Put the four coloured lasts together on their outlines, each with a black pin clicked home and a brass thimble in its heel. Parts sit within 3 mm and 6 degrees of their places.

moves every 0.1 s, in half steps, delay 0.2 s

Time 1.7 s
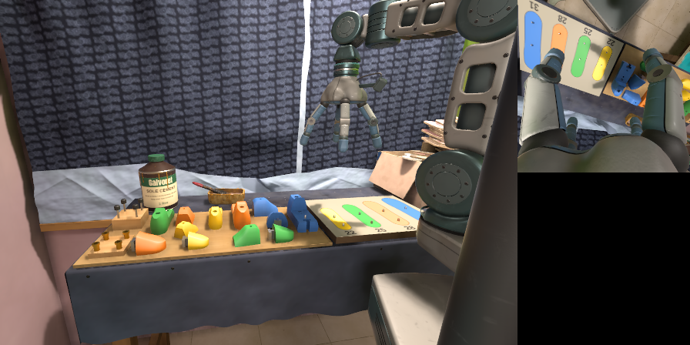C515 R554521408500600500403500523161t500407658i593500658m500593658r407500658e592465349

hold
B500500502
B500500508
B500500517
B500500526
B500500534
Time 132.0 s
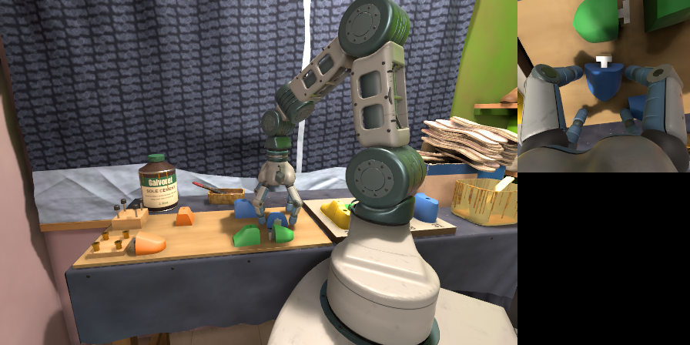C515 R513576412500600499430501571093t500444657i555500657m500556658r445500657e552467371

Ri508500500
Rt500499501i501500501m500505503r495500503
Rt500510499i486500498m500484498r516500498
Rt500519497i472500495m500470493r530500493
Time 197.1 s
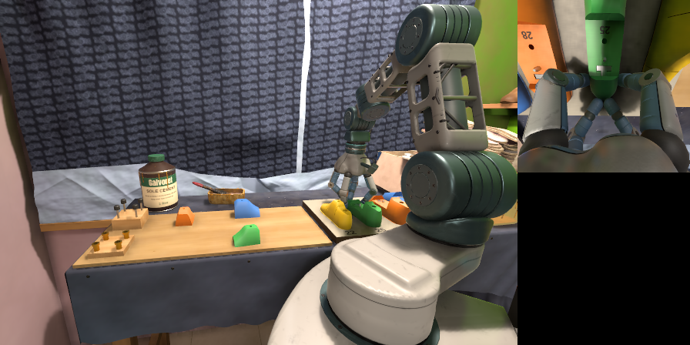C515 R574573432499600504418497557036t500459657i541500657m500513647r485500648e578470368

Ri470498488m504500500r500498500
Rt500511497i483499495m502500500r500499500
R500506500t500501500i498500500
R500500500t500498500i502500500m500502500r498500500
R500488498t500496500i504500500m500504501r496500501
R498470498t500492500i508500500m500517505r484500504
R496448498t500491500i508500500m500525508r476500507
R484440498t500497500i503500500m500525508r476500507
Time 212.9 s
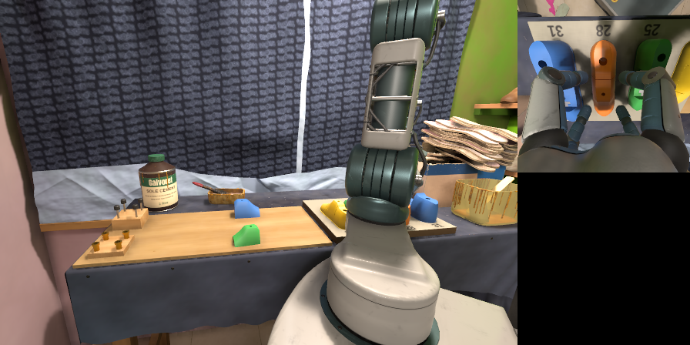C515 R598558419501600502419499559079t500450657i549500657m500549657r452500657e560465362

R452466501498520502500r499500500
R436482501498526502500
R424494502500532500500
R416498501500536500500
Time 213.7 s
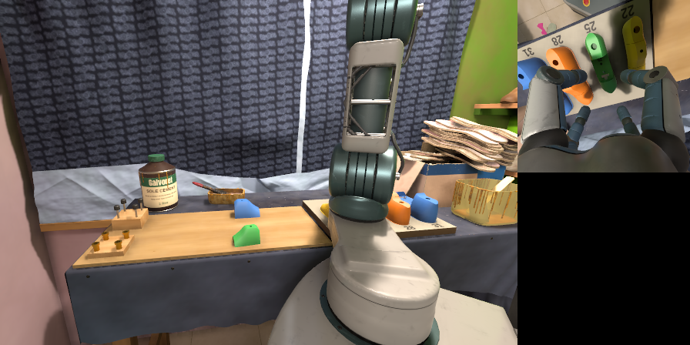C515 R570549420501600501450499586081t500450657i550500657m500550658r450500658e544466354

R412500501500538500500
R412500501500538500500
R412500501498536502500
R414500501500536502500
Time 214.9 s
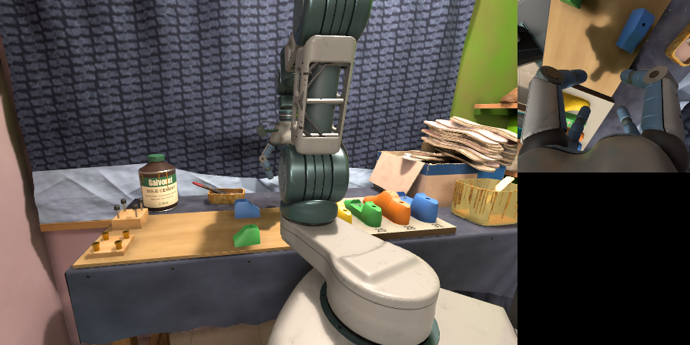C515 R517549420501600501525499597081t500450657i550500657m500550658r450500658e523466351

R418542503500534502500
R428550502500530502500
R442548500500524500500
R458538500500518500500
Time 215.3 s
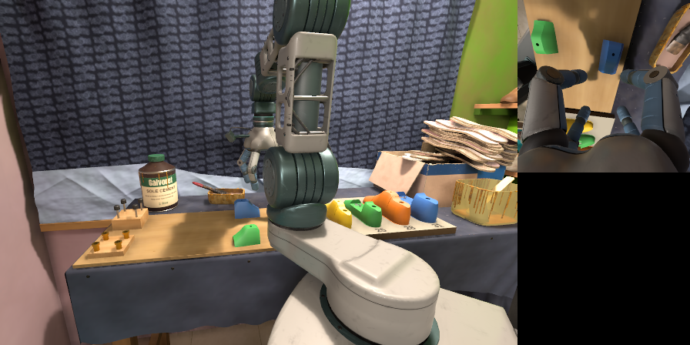C515 R499556421500600500549500587081t500450657i550500657m500550658r450500658e516465356

R474524501500512502500
R486514499502506502500
hold
hold
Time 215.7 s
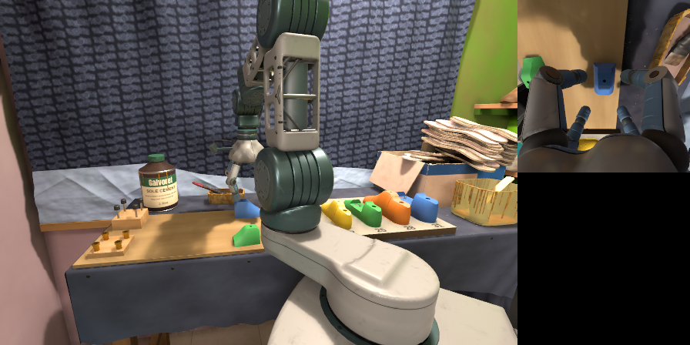C515 R491563421500600500560500580081t500450657i550500657m500550658r450500658e512466360

hold
hold
hold
R500504502498502500500
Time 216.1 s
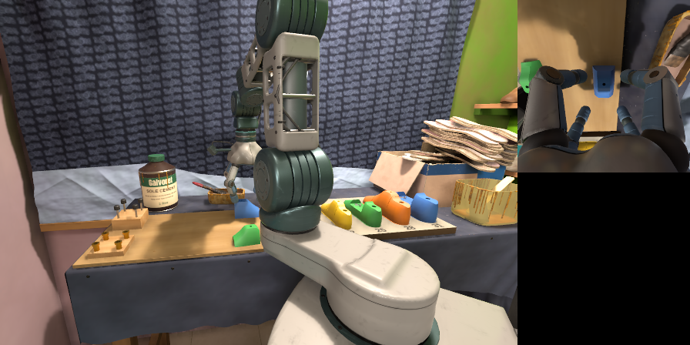C515 R491563421500600501560499580081t500450657i550500657m500550658r450500658e512466359

R500506502
R500508502
R500510500
R500520498
R500528498
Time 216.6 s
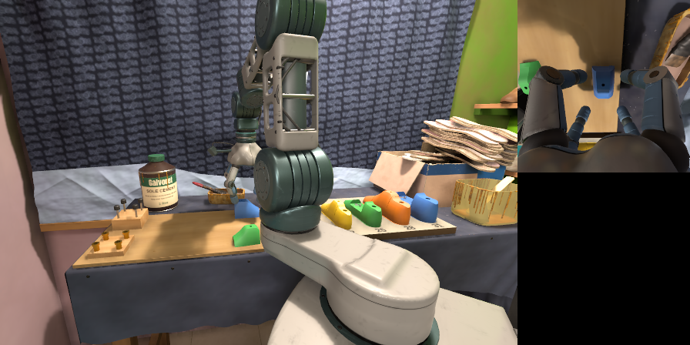C515 R491565421500600500560500580081t500450657i550500657m500550658r450500658e512466361

R500532500
R502534500
R500530500
R500524500
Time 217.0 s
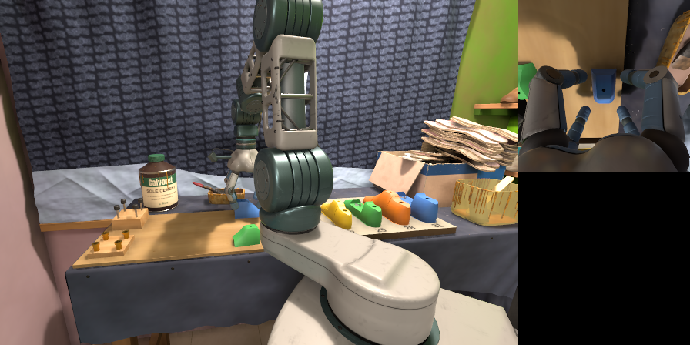C515 R491570421500600499560500580081t500450657i550500657m500550658r450500658e511467364

R500520500
R500516500m500499500r501500500
R500510500t500504500i494500500m500493499r507500499
R500506500t500502501i498500501m500498500r502500500
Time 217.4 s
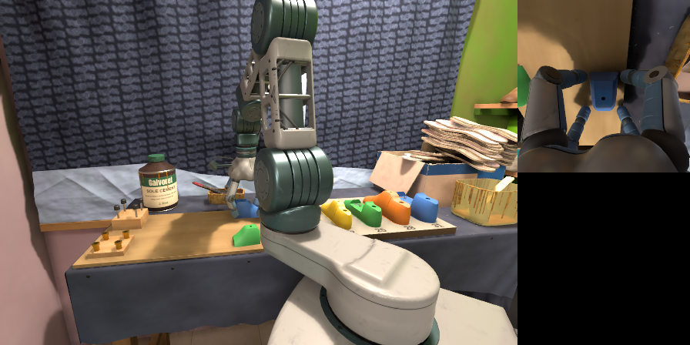C515 R491576421500600499560500580081t500450657i550500657m500550658r450500658e510467367

Rt500505499i492500499m500491498r509500498
Rt500500501i501500500m500502500r499500500
Rt500505500i495500500m500496500r505500500
Rt500499501i501500501m500497501r504500501
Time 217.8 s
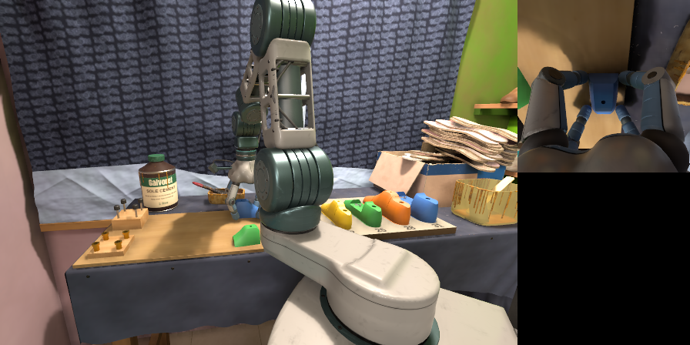C515 R491577421500600500560500580071t500454658i546500658m500544658r457500658e510467367

hold
Rt500502500i499500500m500499500r501500500
Rt500508499i490500498m500491498r509500498
Rt500514497i481500495m500483495r517500495
Rt500515495i477500493m500477492r522500492
hold
Rm500479493
Rr520500493
Rt500513497
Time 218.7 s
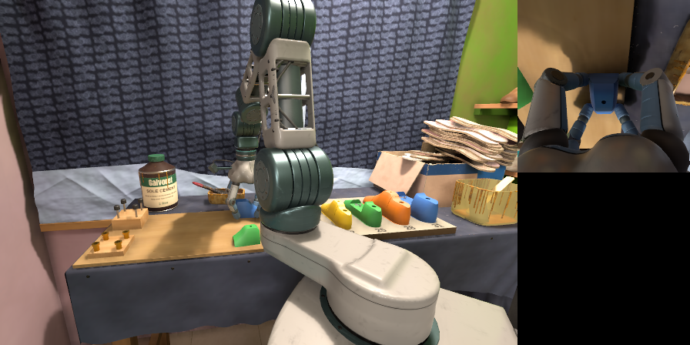C515 R491577421500600500560500580066t500457657i543500657m500541657r459500657e510467367

hold
R504494500500498502500
R508484499500496502500
R522464502500492500500
R538442502500486500500
R557426504500480500500
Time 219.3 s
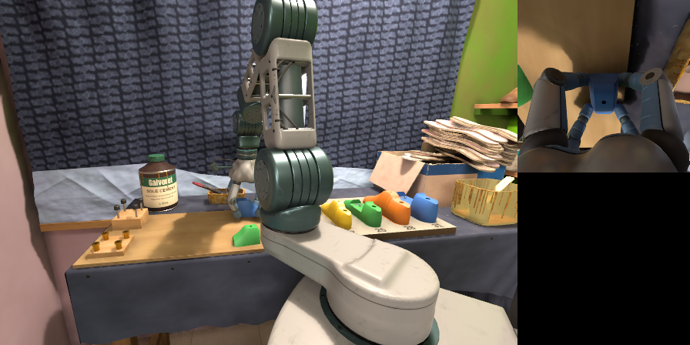C515 R492574421500600500559500581066t500457657i543500657m500541657r459500657e512467365

R573424502500476500500
R581430504500472500500
R589436505500468500500
R595446504498466498500
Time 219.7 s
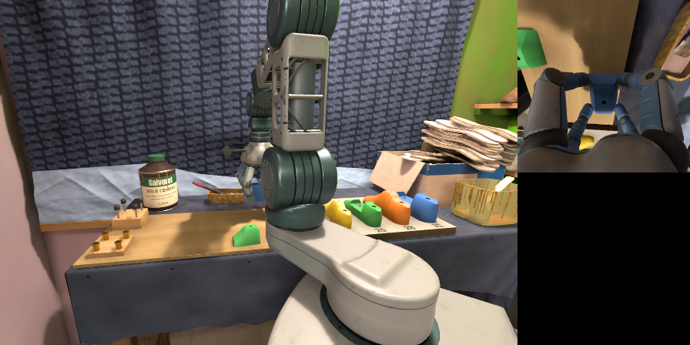C515 R507558421499600501543500590066t500457657i543500657m500541657r459500657e520465355

R601460503498464498500
R603474505500464500500
R605488505500462500500
R605496505500462498500
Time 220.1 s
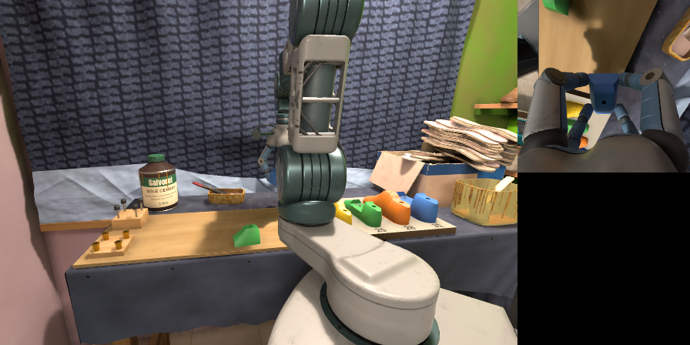C515 R525550422499600500522500598066t500457657i543500657m500541657r459500657e527466352

R603500505500464498500e544500514
R603500505500464498500i479501493r520501493
R605500505500462500500i479501493r520501493
R603498505500462500500i479501493r520501493
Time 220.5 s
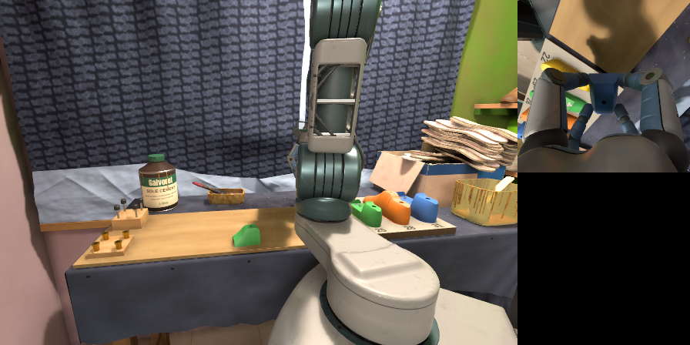C515 R547549423499600500495500600066t500457657i543500657m500541657r459500657e535466355

R603498503502464498500i479501494r520501494
R603500503502464498500i479501494r520501494
R603500503500464498500i479502493m499479493r520502493
R605500505500462500500i479502493m499479493r520502493
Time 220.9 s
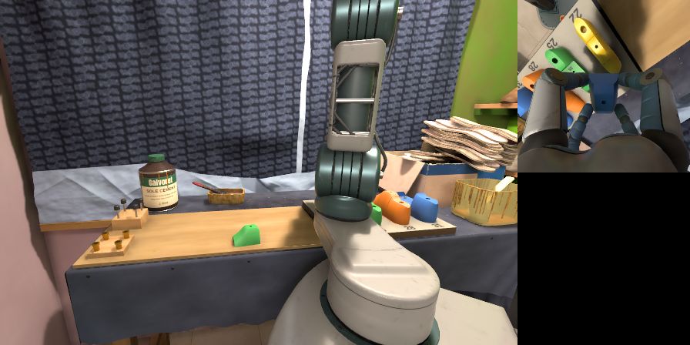C515 R569549424499600501468499595066t500457657i543500657m500541657r459500657e545466359

R603498505502462500500i479502493m499479493r520502493
R603498503502464498500i479502493m499479493r520502493
R603500503502464498500i479502493m499479493r520502493
R597504504502464500500i479502493m499479493r520502493
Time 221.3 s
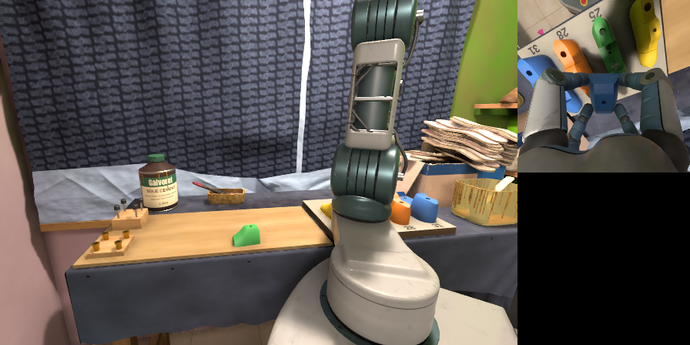C515 R593549425499600501441499581066t500457657i543500657m500541657r459500657e557465365

R589510505500468500500i479502493m499479493r520502493
R575518504500472498500i479502493m499479493r520502493
R559528502502478498500i479502493m499479493r520502493
R540528500502486498500i479502493m499479493r520502493
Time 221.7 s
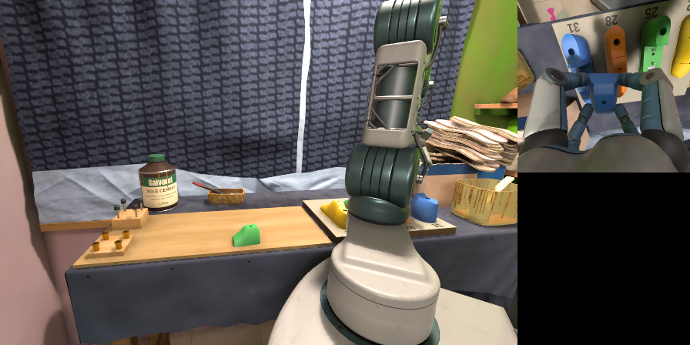C515 R612551426499600500424499565066t500457657i543500657m500541657r459500657e570467371

R524520501502492498500i479502493m499479493r520502493
R510510501i479502493m499479493r520502493
Ri479502493m499479493r520502493
R500500500500500500500i479502493m499479493r520502493
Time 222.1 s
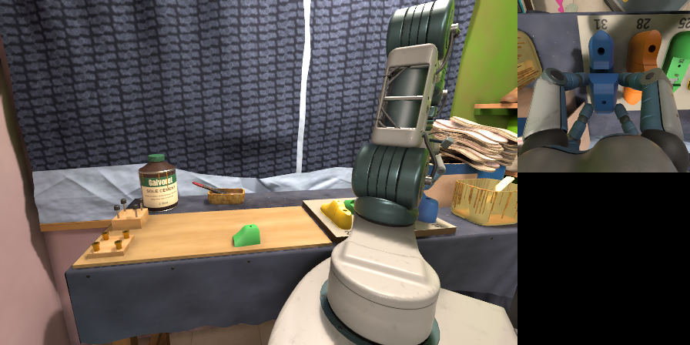C515 R618556426499600501419499559066t500457657i543500657m500541657r459500657e575468373

Ri479502493m499479493r520502493
Ri479502493m499479493r520502493
Ri479502493m499479493r520502493
R500504498500502500500i479502493m499479493r520502493
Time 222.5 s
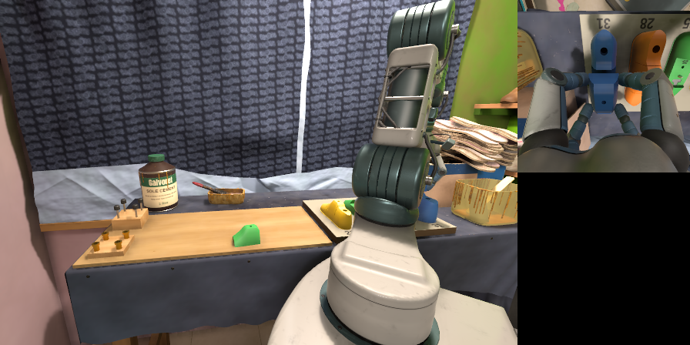C515 R618556426499600501419499559066t500457657i543500657m500541657r459500657e575468373

R500508498502502500500i479503493m499479493r520503493
R500510496502502500500i479503493m499479493r520503493
R501508492i479503493m499479493r520503493
R501508492i479503493m498479493r520503493
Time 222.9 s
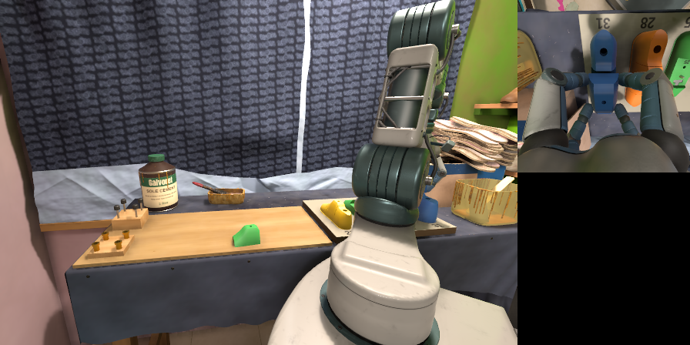C515 R618557426499600502420498559066t500457657i543500657m500541657r459500657e575468373

R502510496i479503493m498479493r520503493
R500510498i479503493m498479493r520503493
R500510498i479503493m498479493r520503493
R498510498i479503493m498479493r520503493
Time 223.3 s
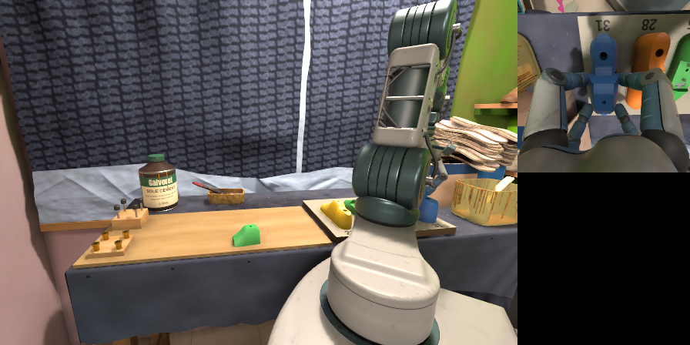C515 R619560425499600502420498560066t500457657i543500657m500541657r459500657e575468373

R500512500i479503494m498479493r520503494
R500512500i479503494m498479493r520503494
R500512500i479503494m498479493r520503494
R500510500i479503493m498479493r520503493
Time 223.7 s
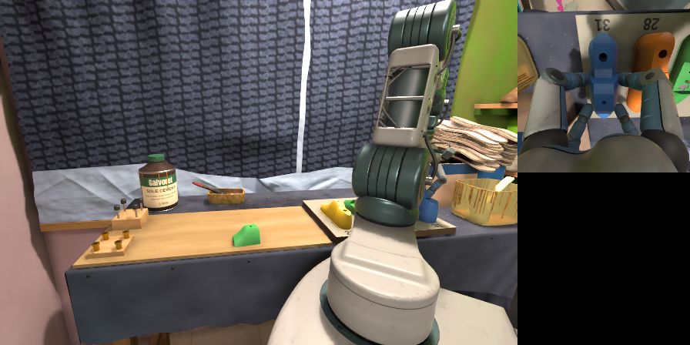C515 R619562425499600502420498560066t500457657i543500657m500541657r459500657e576468373

R500510500i479503493m498479493r520503493
R500510500i479503493m498479493r520503493
R498512502i479503494m498479493r520503494
R498512502500498500500i479503494m498479493r520503494
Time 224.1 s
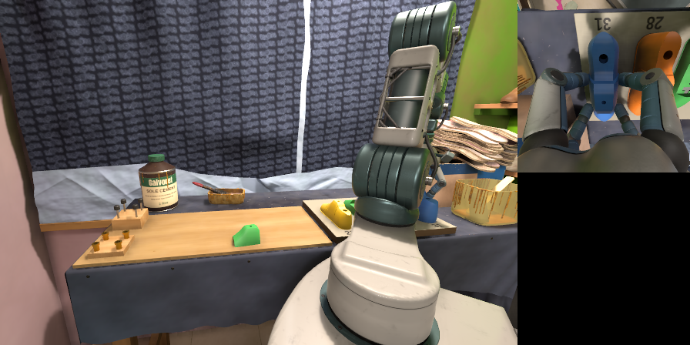C515 R619564425499600502420498560066t500457657i543500657m500541657r459500657e576468374

R498514502i479503494m498479493r520503494
R498514502i479503493m498479493r520503493
Rt500506498i489502497m499489497r510502497
R498504502t500500501i500500501m500500501r500500501
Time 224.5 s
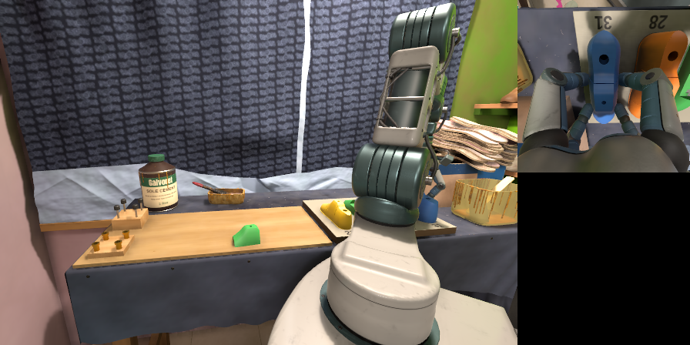C515 R619566425500600502419499559066t500457657i543500657m500541657r459500657e577469375

R498502502t500498500i502500500m500502500r498500500
Rt500496500i504500500m500504500r496500500
hold
R500502500m500503500r497500500
Rt500499500
R500498498
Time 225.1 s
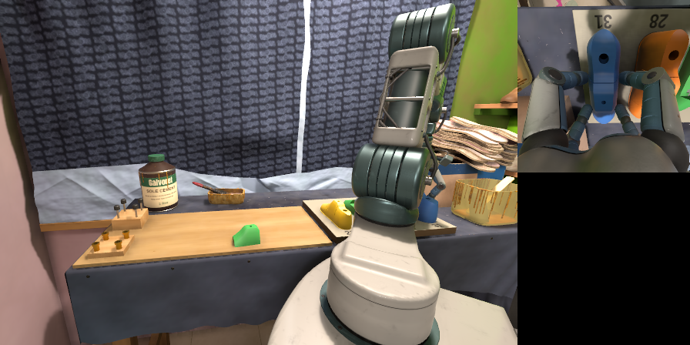C515 R619566425499600502419498559074t500452657i547500657m500545657r455500657e577469375

R500486500m500502500r497500500
R500476500i501500500m500503500
R500482500e506496485
R500494500e520498482
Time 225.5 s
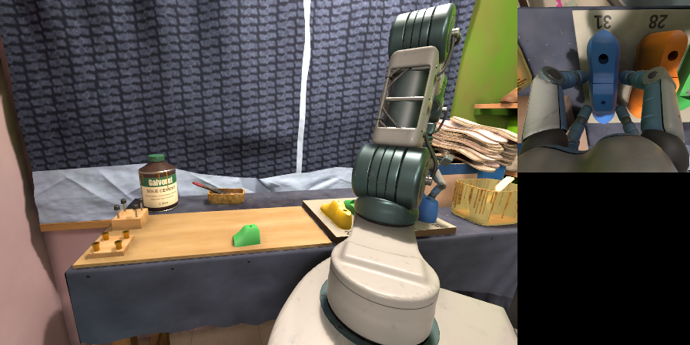C515 R619564425499600502419498559076t500452657i548500657m500547657r453500657e576468374

Re526500481
Re526500481
Re526500481
Re526502481
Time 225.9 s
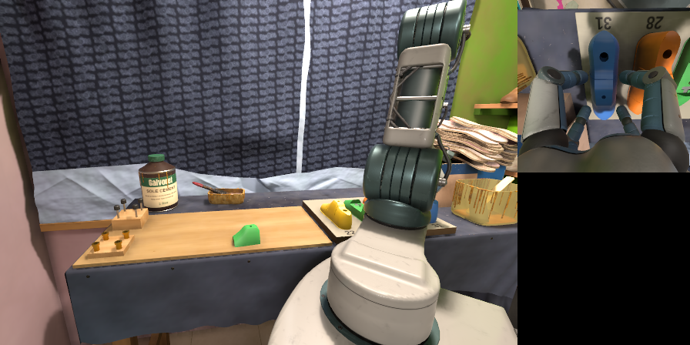C515 R619563425500600502419499559078t500452657i548500657m500549657r452500657e581468371

Re526502481
Re526504483
Re526504483
Re524506483
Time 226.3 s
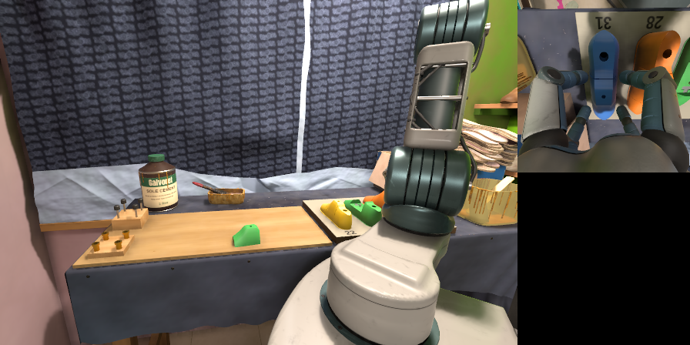C515 R619563425500600502419499559078t500452657i548500657m500549657r452500657e586469367

R500498500t500502500i497500500m500497500r503500500e522506484
R500472500t500504500i496500500m500496500r504500500e510502481
R498442498m500496500r504500500e498494478
R490430497500496500500t500501500i498500500m500498500r502500500
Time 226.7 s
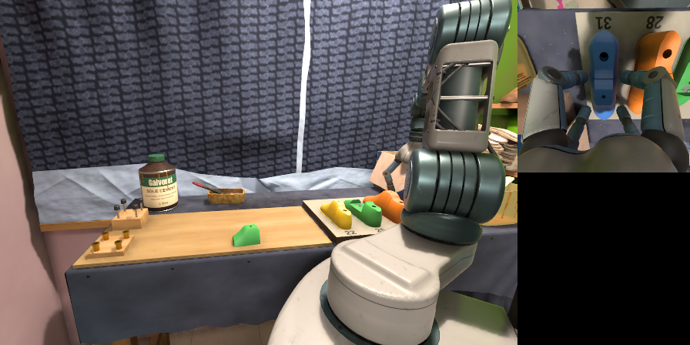C515 R619562425499600502419499559076t500453657i547500657m500548657r453500657e590470363

R479438492500492500500t500505499i491500498m500491498r509500498
R458458486500484500500t500501500i498500500m500497500r503500500
R435474479498476500500t500507499i490500498m500490498r510500498
R417488473498468500500t500499501i503500501m500503501r497500501
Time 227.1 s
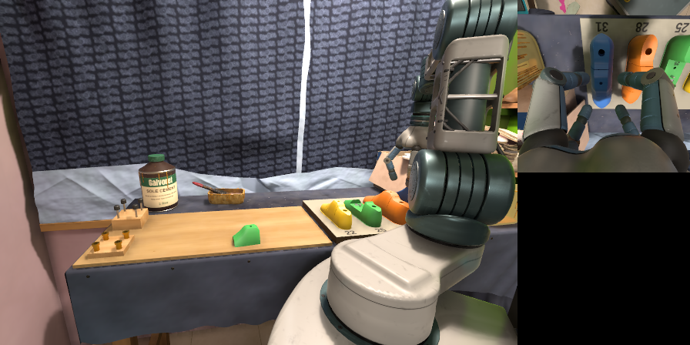C515 R614548424500600502416498554064t500458656i541500656m500541656r460500656e586467358

R404496468500462500500
R400500462500460500500
R398500463498460500500i503500501e487498449
R396500465498460500500
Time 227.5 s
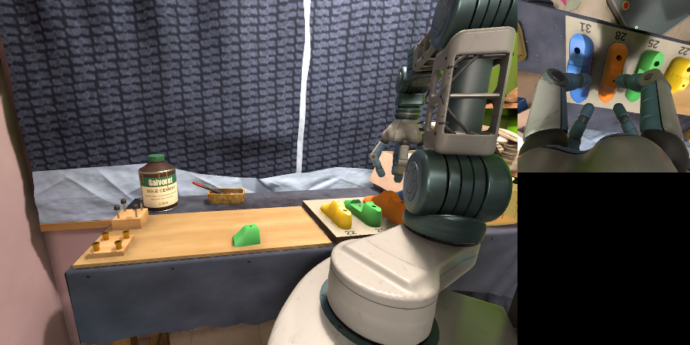C515 R595547417500600502405499531067t500457657i542500657m500542657r458500657e580465347

R396500463498460500500
R394500465498460500500
R396500465498460502500
R398500465498460502500
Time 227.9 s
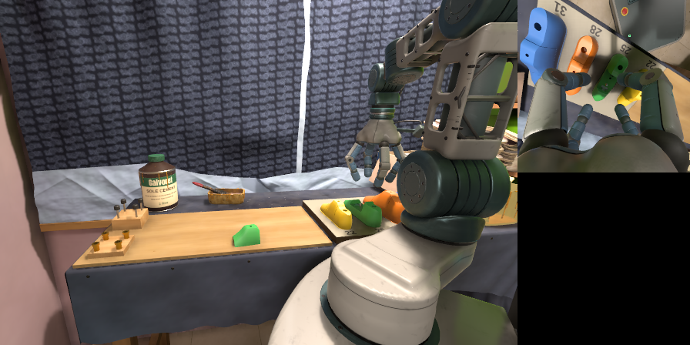C515 R576547410501600501400501506068t500457657i544500657m500543657r457500657e578466338

R396500465498460502500
R394500465498460500500
R396500465500460500500
R396500465500460502500
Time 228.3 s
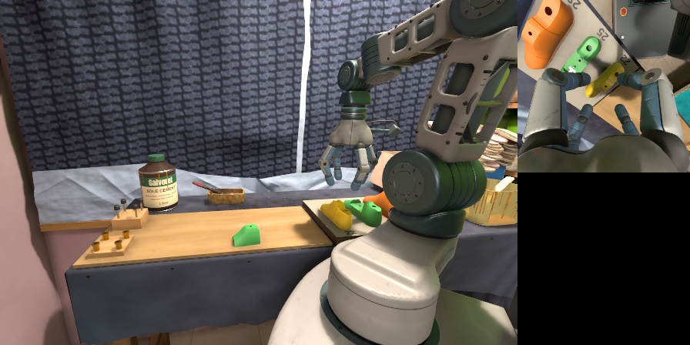C515 R554547403500600501403500477068t500457657i544500658m500543657r457500657e580468337

R396500463498462502500
R394502463498462500500
R394504465498460500500
R396516465498460500500
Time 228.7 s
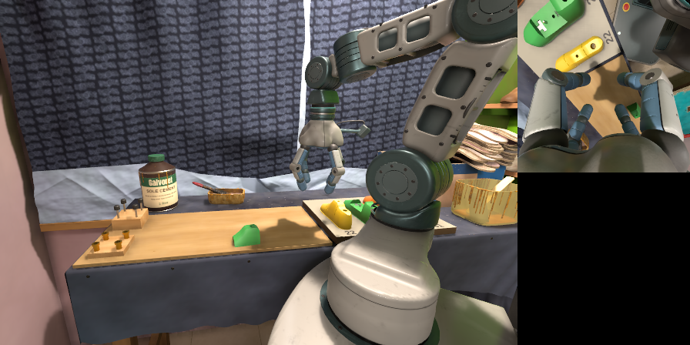C515 R530547394500600501415501448068t500457657i544500658m500543657r457500657e581468344

R398532465498460502500
R402548466498462502500
R408558469498466502500
R421558474500470502500
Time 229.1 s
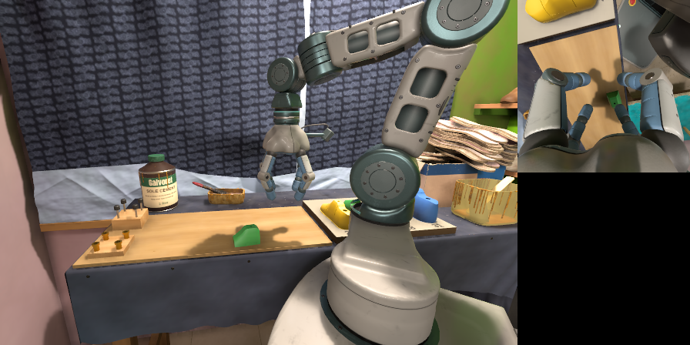C515 R511552388500600501431501428068t500457657i544500658m500543657r457500657e570467356

R435552479500476502500
R456538485500482502500
R471524491500490502500
R485510495500496502500
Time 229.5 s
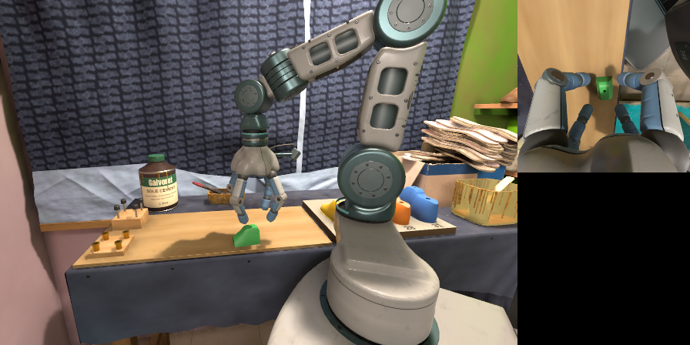C515 R495564382501600500448500414068t500457657i544500658m500543657r457500657e555465362

hold
hold
R502500502500500500500
hold
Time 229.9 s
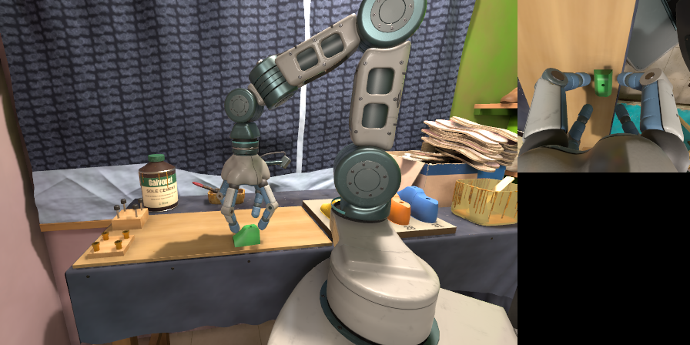C515 R493565381500600500450500414068t500457657i544500658m500543657r457500657e554465363

R500500500
R500502500
R500504502
R500508502
R500510502
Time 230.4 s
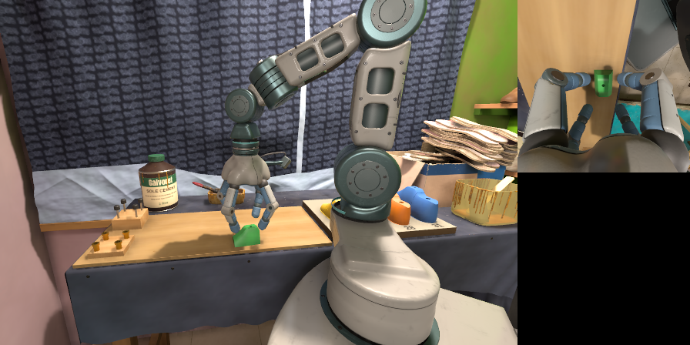C515 R493566382500600500450500413068t500457657i544500658m500543657r457500657e553465363

R500516500500498500500
R500524500
R500532500
R500532500
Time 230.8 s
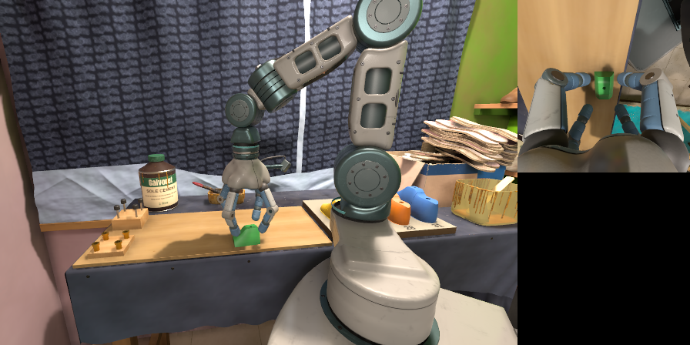C515 R493570382500600500451500413068t500457657i544500658m500543657r457500657e551465364

R500528500
R500520500
R500516500t500501500i498500500m500498500r502500500
R500510500t500505499i491500498m500492498r508500498
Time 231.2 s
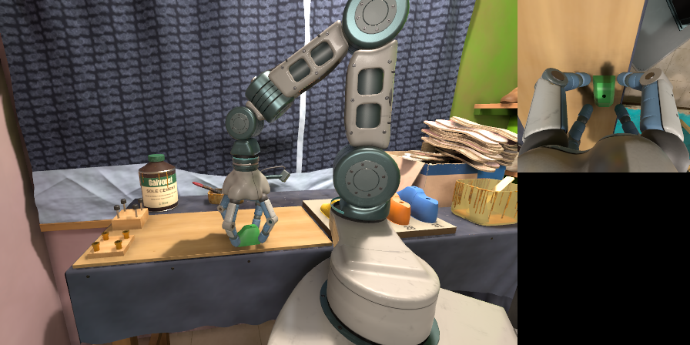C515 R493576382500600500451500413068t500457657i544500658m500543657r457500657e547466365

R500506500t500501500i497500500m500498500r502500500
Rt500507499i490500498m500490498r510500498
Rt500499501i502500501m500502501r498500501
Ri501500501m500499501r501500501
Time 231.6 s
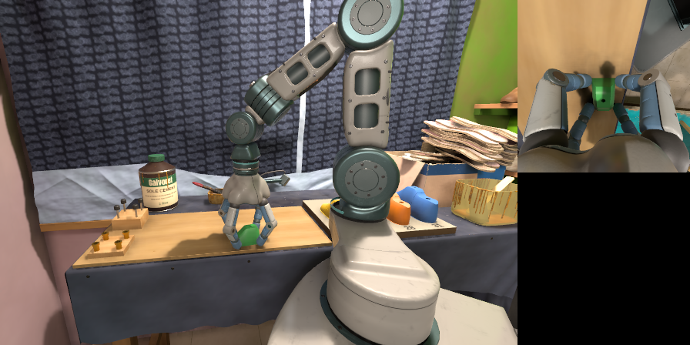C515 R493577382500600500451500413057t500461657i538500657m500537656r463500656e546466365

Rt500501500i498500500m500499500r501500500
Rt500508498i488500497m500489497r511500497
Rt500514496i480500494m500481494r519500494
Rt500514495i478500492m500480493r520500493
hold
